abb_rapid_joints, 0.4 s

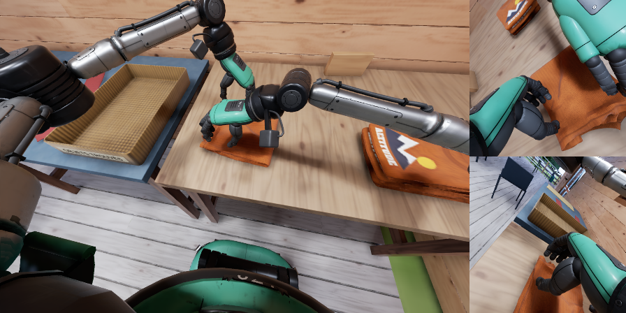R joints 86 31 -82 111 86 -43 -11, 413 121 891, 2 25 -97, 7 97 25, 44, tips 15 17 125, 21 76 125, 4 76 125, -12 77 122, -27 79 109. L joints 96 35 -80 79 101 -81 -51, 564 112 895, 2 26 -97, 6 96 26, 44, tips 15 -18 124, 21 -76 125, 4 -76 125, -13 -77 122, -28 -79 109. Torso joints 187. Base. Head 11 46. Camera 161 17 1219, 53 14 -84, 20 -98 -4
T_ROB_R: MoveAbsJ [86.1,30.9,-82.3,111.0,86.0,-43.2,-10.6], vmax, fine, tool0;
T_ROB_R: g_MoveTo 43.6;
T_ROB_R: Set_thumb [14.6,17.2,124.5];
T_ROB_R: Set_index [20.8,75.6,125.3];
T_ROB_R: Set_middle [3.9,76.0,125.1];
T_ROB_R: Set_ring [-12.3,76.7,121.7];
T_ROB_R: Set_little [-27.4,78.9,108.8];
T_ROB_L: MoveAbsJ [96.1,34.8,-80.4,78.7,101.3,-81.2,-51.0], vmax, fine, tool0;
T_ROB_L: g_MoveTo 43.7;
T_ROB_L: Set_thumb [15.2,-17.5,123.9];
T_ROB_L: Set_index [20.9,-76.0,125.2];
T_ROB_L: Set_middle [4.2,-76.3,125.1];
T_ROB_L: Set_ring [-12.8,-76.9,122.0];
T_ROB_L: Set_little [-28.0,-78.8,109.0];
Set_torso [187.4];
Set_base [0.0,0.0,0.0];
Set_head [11.5,45.9];

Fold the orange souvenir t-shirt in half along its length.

T_ROB_R: MoveAbsJ [86.2,30.6,-82.4,110.7,85.8,-43.2,-10.4], vmax, fine, tool0;
T_ROB_R: g_MoveTo 43.2;
T_ROB_R: Set_thumb [14.5,17.2,124.3];
T_ROB_R: Set_index [20.8,75.5,125.4];
T_ROB_R: Set_middle [3.8,75.8,125.1];
T_ROB_R: Set_ring [-12.3,76.5,121.6];
T_ROB_R: Set_little [-27.2,79.5,108.9];
T_ROB_L: MoveAbsJ [96.1,35.0,-80.4,78.7,101.4,-81.2,-51.2], vmax, fine, tool0;
T_ROB_L: g_MoveTo 43.5;
T_ROB_L: Set_thumb [15.4,-17.2,124.0];
T_ROB_L: Set_index [20.9,-75.9,125.3];
T_ROB_L: Set_ring [-12.8,-77.5,122.0];
T_ROB_L: Set_little [-27.9,-79.5,109.0];
Set_base [6.2,-101.2,-0.3];
